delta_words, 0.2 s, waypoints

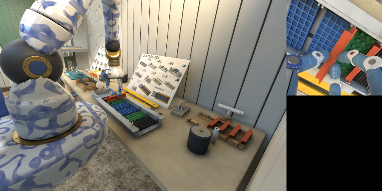R -132 268 662, 7 99 -11, -63 13 76, 16, tips 0 -18 147, 12 9 145, -12 9 145. Base. Camera 348, 2 38 93, 100 -4 0

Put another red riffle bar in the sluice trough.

R down 2 away 1 tipnear 1 tipleft 1 close 15t500506497i498496498m502497499 B500500500
